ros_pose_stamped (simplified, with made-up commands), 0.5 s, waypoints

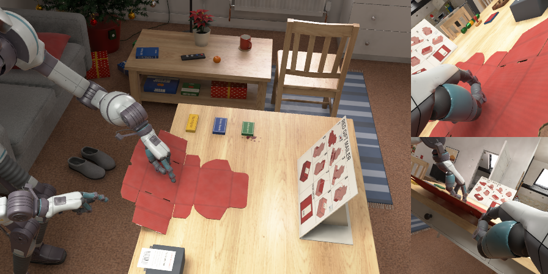R 464 -222 809, 38 32 -87, 85 25 46, 0, tips 44 96 117, 40 136 149, 7 50 80. L 685 40 808, 10 1 -99, -88 47 -8, 0, tips 44 -96 117, 40 -136 149, 7 -50 80. Base. Camera 1029 -1320 2161, -9 76 -64, 99 13 2
right_pose: {position: {x: 0.4644, y: -0.2225, z: 0.8090}, orientation: {x: 0.561, y: 0.787, z: 0.247, w: 0.064}}
right_gripper: {position: 0.0000}
right_thumb: {thumb_x: 0.0445, thumb_y: 0.0956, thumb_z: 0.1174}
right_index: {index_x: 0.0397, index_y: 0.1363, index_z: 0.1492}
right_middle: {middle_x: 0.0075, middle_y: 0.0501, middle_z: 0.0801}
left_pose: {position: {x: 0.6853, y: 0.0398, z: 0.8078}, orientation: {x: -0.516, y: 0.855, z: -0.020, w: 0.046}}
left_gripper: {position: 0.0000}
left_thumb: {thumb_x: 0.0442, thumb_y: -0.0956, thumb_z: 0.1174}
left_index: {index_x: 0.0397, index_y: -0.1361, index_z: 0.1492}
left_middle: {middle_x: 0.0075, middle_y: -0.0502, middle_z: 0.0802}
base: {forward: 0.0000, left: 0.0000, turn_left: 0.000}

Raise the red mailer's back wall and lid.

right_pose: {position: {x: 0.5409, y: -0.2557, z: 0.8550}, orientation: {x: 0.606, y: 0.763, z: 0.196, w: -0.109}}
right_thumb: {thumb_x: 0.0446, thumb_y: 0.0960, thumb_z: 0.1180}
right_index: {index_x: 0.0398, index_y: 0.1372, index_z: 0.1491}
right_middle: {middle_x: 0.0074, middle_y: 0.0502, middle_z: 0.0801}
left_pose: {position: {x: 0.6300, y: 0.0075, z: 0.7814}, orientation: {x: -0.637, y: 0.758, z: -0.106, w: 0.090}}
left_thumb: {thumb_x: 0.0447, thumb_y: -0.0962, thumb_z: 0.1171}
left_index: {index_x: 0.0406, index_y: -0.1369, index_z: 0.1490}
left_middle: {middle_x: 0.0074, middle_y: -0.0504, middle_z: 0.0799}
base: {forward: 0.0000, left: -0.0001, turn_left: 0.000}
